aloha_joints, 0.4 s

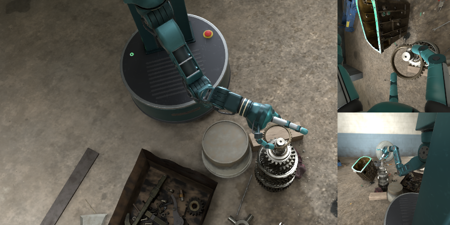R joints -20 42 105 35 -68 162, 609 317 562, 42 56 -71, -44 -56 -70, 129, tips 0 -112 137, 47 27 156, -46 26 154. Torso joints 68. Camera 1080 77 1909, -43 -8 -90, 19 97 -18
[-0.352, 0.741, 1.834, 0.615, -1.187, 2.834, 0.88, 0.000, -0.112, 0.137, 0.047, 0.027, 0.156, -0.046, 0.026, 0.154, 0.068]

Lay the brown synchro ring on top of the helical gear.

[-0.365, 0.753, 1.756, 0.620, -1.124, 2.788, 0.77, 0.000, -0.112, 0.137, 0.027, 0.016, 0.153, -0.027, 0.016, 0.151, 0.068]
